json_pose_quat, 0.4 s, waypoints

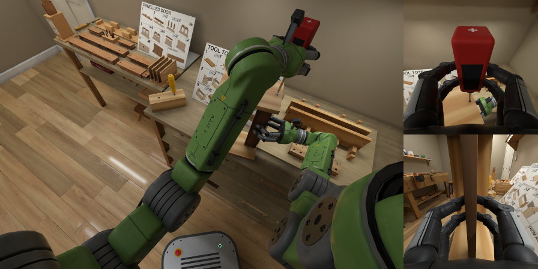R 515 -295 955, 45 89 0, 89 -45 0, 9, tips 18 -12 145, 18 13 146, -18 13 145, -18 -12 145. L 506 -311 1278, 61 -72 -33, -76 -65 1, 35, tips 20 25 146, 18 -25 145, -18 -25 145, -18 26 146. Base. Camera 102 -11 1559, 55 -7 -83, -13 -99 0
{"right": {"position": [0.515, -0.295, 0.955], "rotation": [0.371, -0.601, -0.371, -0.603], "gripper": 0.009, "thumb": [0.018, -0.012, 0.145], "index": [0.018, 0.013, 0.146], "middle": [-0.018, 0.013, 0.145], "ring": [-0.018, -0.012, 0.145]}, "left": {"position": [0.506, -0.311, 1.278], "rotation": [0.246, 0.741, -0.340, 0.524], "gripper": 0.035, "thumb": [0.020, 0.025, 0.146], "index": [0.018, -0.025, 0.145], "middle": [-0.018, -0.025, 0.145], "ring": [-0.018, 0.026, 0.146]}, "base": [0.000, 0.000, 0.000]}

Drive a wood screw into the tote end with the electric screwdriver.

{"right": {"position": [0.515, -0.296, 0.955], "rotation": [0.370, -0.603, -0.371, -0.601], "gripper": 0.000, "thumb": [0.018, 0.022, 0.124], "index": [0.018, -0.035, 0.107], "middle": [-0.018, -0.033, 0.109], "ring": [-0.018, 0.033, 0.110]}, "left": {"position": [0.508, -0.313, 1.265], "rotation": [0.243, 0.744, -0.347, 0.517], "gripper": 0.020, "thumb": [0.019, -0.012, 0.126], "index": [0.018, 0.025, 0.114], "middle": [-0.019, 0.024, 0.115], "ring": [-0.020, -0.025, 0.115]}}
